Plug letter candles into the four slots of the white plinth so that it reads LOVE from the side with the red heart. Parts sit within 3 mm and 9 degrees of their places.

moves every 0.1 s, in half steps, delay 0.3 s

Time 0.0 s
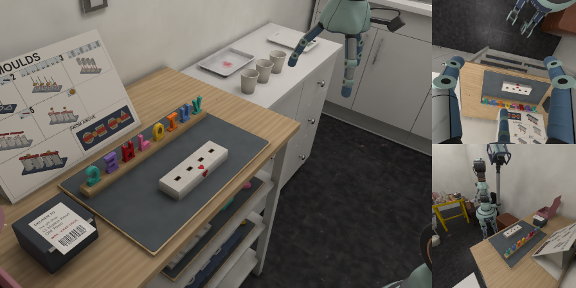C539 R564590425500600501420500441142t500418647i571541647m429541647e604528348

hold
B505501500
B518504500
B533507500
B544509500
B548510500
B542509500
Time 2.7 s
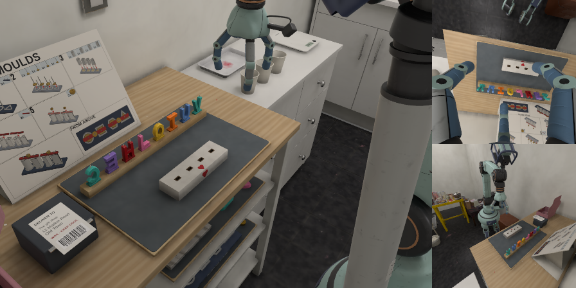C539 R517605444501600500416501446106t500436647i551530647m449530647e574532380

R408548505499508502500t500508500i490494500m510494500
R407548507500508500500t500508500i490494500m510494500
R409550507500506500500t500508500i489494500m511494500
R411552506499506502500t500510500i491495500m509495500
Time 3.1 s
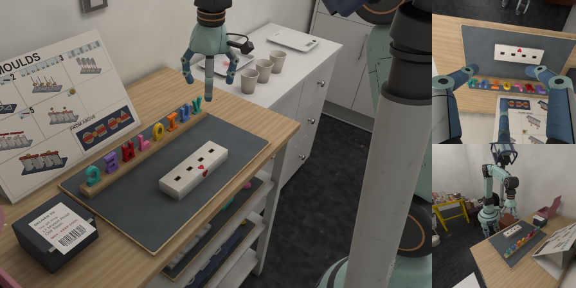C539 R496615445500600500413500451082t500446647i540523647m460523647e561538389

R411556506501508503500t500512499i495497499m505497499
R416558505501508503500t500512499i497498499m503498499
R420564505499506502500t500503499i494497498m506497498
R432564507499506502500t500512497i482489493m519489493
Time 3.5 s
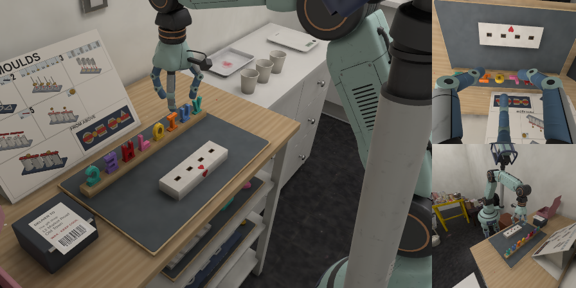C539 R474628447501600500410501457055t500460647i529517647m471517647e546549396

R452560505t500503499i497498499m503498499
R472550501t500514497i488493495m512493495
R489528501t500499502i510506504m490506504
hold
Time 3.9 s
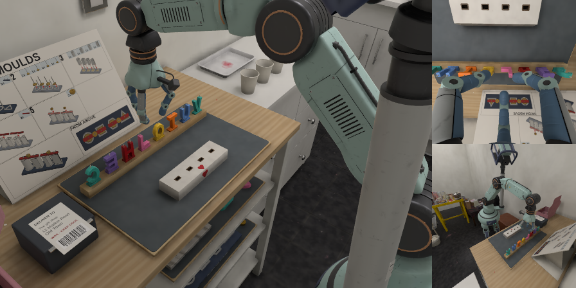C539 R462640447501600499409500459032t500469645i518510643m482510643e533561401

R502500501
hold
hold
hold
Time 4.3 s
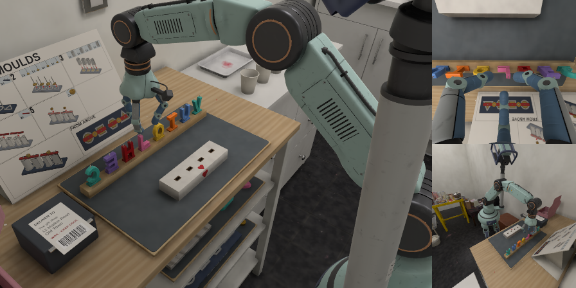C539 R461644447500600500409500459045t500469646i526515646m474515647e532563402

R503520499
R503542499t500505500i495497500m505497500
R503558499503502499500
R503566499t500505500i495497500m505497500
R503558499t500505500i495497500m505497500
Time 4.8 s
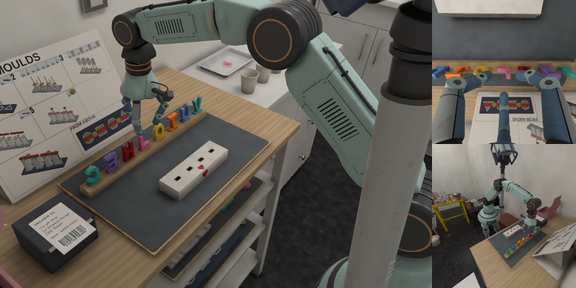C539 R461647447500600500409500459047t500469647i528516647m473516647e532564402

R502542501t500505500i495497500m505497500
R503524499t500505500i495497500m505497500
Rt500505500i495497500m505497500
Rt500505500i495497500m505497500
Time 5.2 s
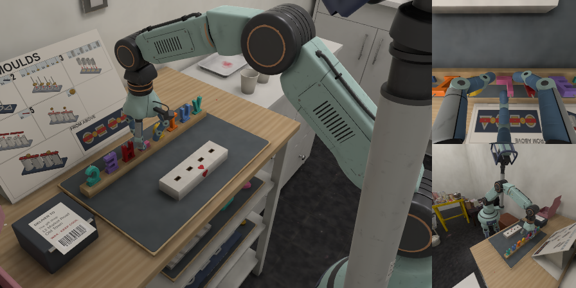C539 R461659447501600501408501460032t500476647i521512647m479512647e530567403

Rt500505500i495497500m500500499
Rt500505500i495497500m500500499
Rt500505500i495497500
Rt500505500i495497500
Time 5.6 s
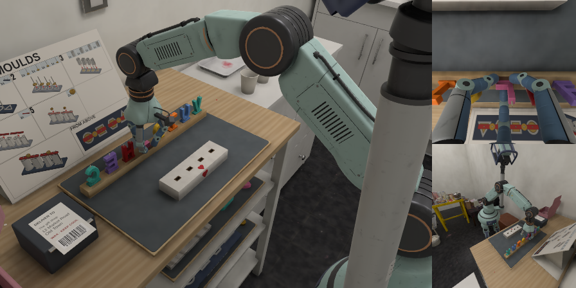C539 R462661447500600501408501460020t500483647i515508647m482510648e529567403

Rt500505500i495497499
Rt500505500i495497499
Rt500505500i495497500
Rt500501499i498499499m503498499
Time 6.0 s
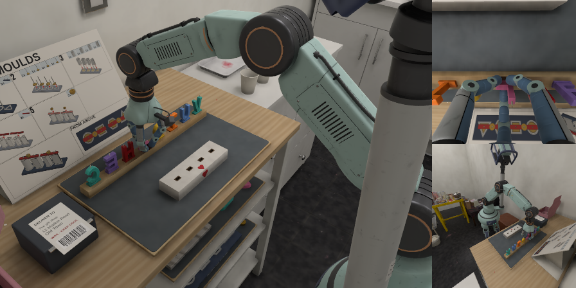C539 R462661447500600501408501460012t500489647i509505647m481511647e529567403

Rt500506496i492495494m511494495
Rt500512493i485491489m518490491
Rt500515491i481489486m521488488
hold
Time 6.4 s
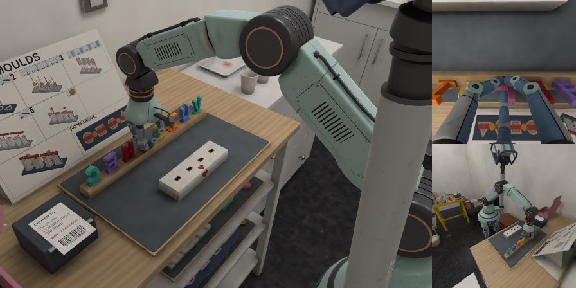C539 R462661447500600501408501460009t500491647i507504647m481511647e529567403

hold
R500476500m520488488
R502448501
R506426494
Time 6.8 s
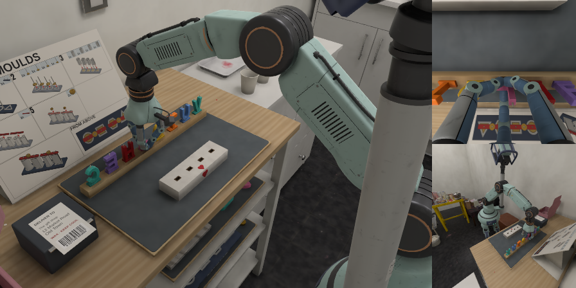C539 R462661447500600501408501460006t500493646i506503646m483510646e529567403

R515416482
R530430460
R547450442
R557472431
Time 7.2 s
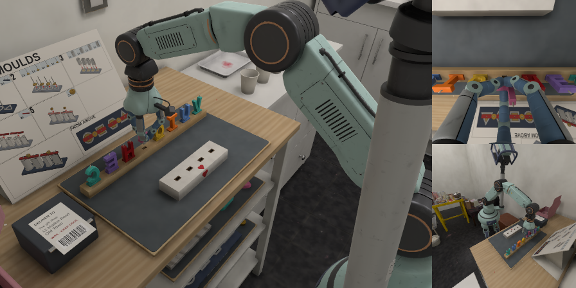C539 R463649446500600501408500460005t500493646i506502646m483510646e534560400

R562490424498498499500
R562500422
R561506426498500499500
R553528438
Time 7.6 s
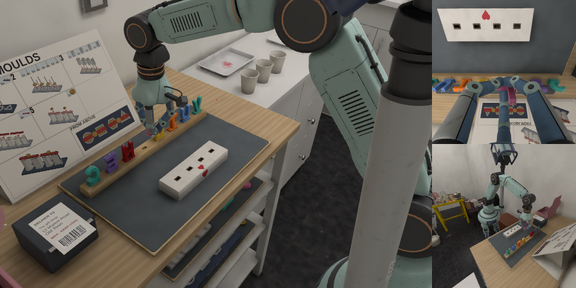C539 R475640431500600501408500460005t500493646i506502646m483510646e545547391

R541550448
R522554472498500499500
R507548492
R500530500
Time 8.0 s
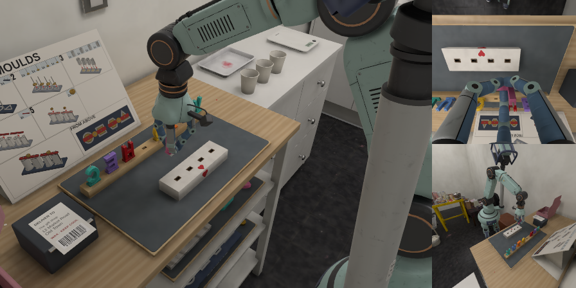C539 R486646417500600500408500460005t500493646i506502646m483510646e554540385

hold
Rt500514492
hold
hold
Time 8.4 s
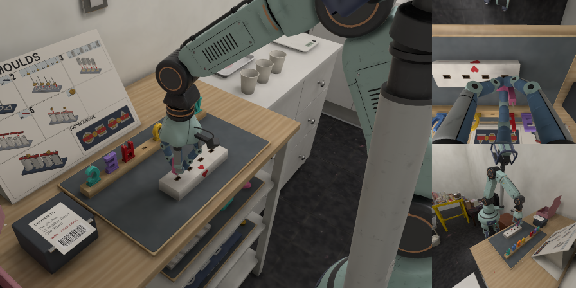C539 R487653416500600500408500460005t500493646i506502646m483510646e552541386

R497504501494502498500
R496506501489502494500
R496510501
R498512499
